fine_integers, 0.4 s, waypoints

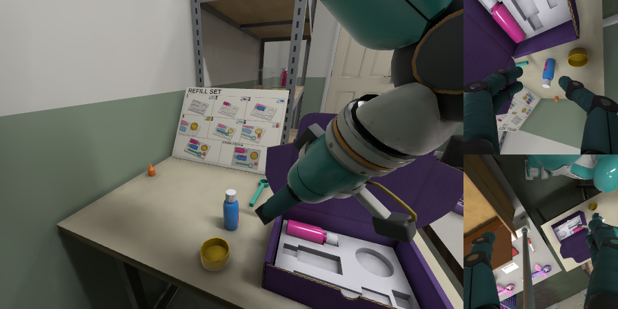R 230 -191 470, 2 19 -98, -1 98 19, 126, tips 0 -75 146, 12 74 147, -12 74 147. L 389 179 145, 24 53 -81, -97 16 -18, 50, tips 0 34 145, 12 -33 147, -12 -33 146. Base. Head 46 24. Camera 172 66 325, 64 66 -40, 72 -70 0
23003,-19060,46998,-62,31097,2914,12610,0,-7491,14557,1151,7369,14671,-1151,7368,14672,38889,17858,14504,-17034,19051,3344,4987,0,3412,14526,1152,-3250,14660,-1151,-3320,14635,0,0,0,8011,4152

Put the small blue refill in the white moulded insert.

23018,-19083,47031,-64,31096,2911,12610,0,-7487,14559,1152,7360,14675,-1151,7360,14675,36698,25378,10621,-11176,20473,4777,5046,0,3457,14518,1152,-3307,14638,-1152,-3330,14628,0,-2,0,8002,4152
